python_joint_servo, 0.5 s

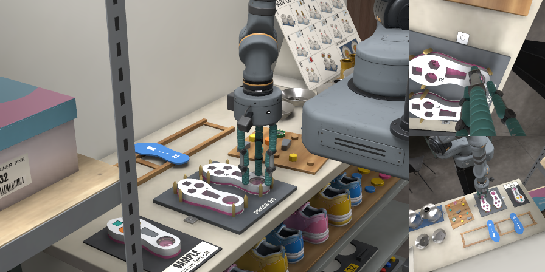R joints 75 -112 48 127 1 6 66, 331 27 45, -1 0 -100, -53 -85 0, 41. Torso joints 877. Camera -386 1154 740, 55 -73 -41, -80 -60 -2
arm.servo_j([1.303, -1.960, 0.842, 2.217, 0.015, 0.103, 1.151])
arm.gripper.move(0.041)
torso.move(0.877)

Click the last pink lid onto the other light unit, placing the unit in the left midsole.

arm.servo_j([1.337, -1.931, 0.767, 2.276, 0.003, 0.121, 1.091])
arm.gripper.move(0.045)
